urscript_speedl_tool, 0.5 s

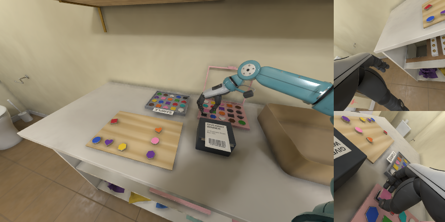R 194 329 430, -2 100 1, -95 -2 31, 25, tips 15 27 124, 24 67 126, 6 68 125. L -446 298 21, 0 100 0, 41 0 -91, 96, tips 15 12 123, 21 -106 124, 4 -106 125. Base. Head -24 38. Camera 381, 0 62 79, 100 0 0

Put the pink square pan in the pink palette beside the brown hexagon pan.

speedl(in_tool([-0.069, -0.201, 0.008, 0.00, -0.01, 0.03]), a=5) # right
rq_move(226) # right
set_thumb([0.000, 0.000, 0.000]) # right
set_index([0.000, 0.000, 0.000]) # right
set_middle([0.000, -0.002, 0.000]) # right
speedl(in_tool([0.000, 0.000, 0.000, 0.00, 0.00, 0.00]), a=5) # left
rq_move(0) # left
set_thumb([0.000, 0.000, 0.000]) # left
set_index([0.000, 0.000, 0.000]) # left
set_middle([0.000, 0.000, 0.000]) # left
set_base([0.000, 0.000, 0.000])
set_head([0.00, 0.00])
